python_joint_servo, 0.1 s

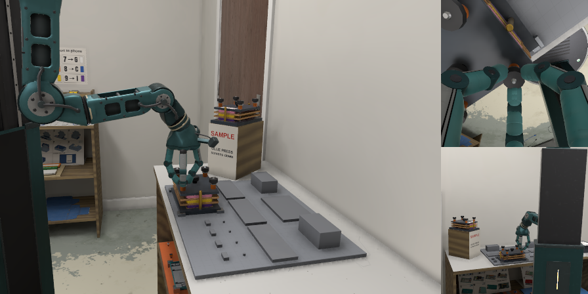R joints -35 -12 111 8 -59 167, 316 179 100, 0 0 -100, -70 -72 0, 18, tips 0 -17 152, 15 9 152, -15 9 152. Torso joints 832. Base. Camera 567 -718 425, -16 96 -24, 98 17 3
arm.servo_j([-0.603, -0.211, 1.933, 0.146, -1.038, 2.918])
arm.gripper.move(0.018)
arm.move_thumb(0.000, -0.017, 0.152)
arm.move_index(0.015, 0.009, 0.152)
arm.move_middle(-0.015, 0.009, 0.152)
torso.move(0.832)
base.move(0.000, 0.000, 0.000)

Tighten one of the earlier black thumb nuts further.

arm.servo_j([-0.607, -0.210, 1.932, 0.134, -1.037, 2.934])
arm.gripper.move(0.003)
arm.move_thumb(0.000, -0.005, 0.147)
arm.move_index(0.001, 0.001, 0.144)
arm.move_middle(0.000, 0.001, 0.144)
